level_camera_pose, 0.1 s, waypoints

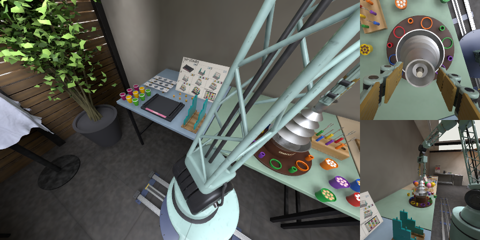R 608 289 404, 0 100 0, -86 0 -51, 70. Base. Camera 1443, 0 73 68, 100 0 0
R652572351500600500414500449070 B500500500

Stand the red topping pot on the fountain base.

R652569350500600500414500449070
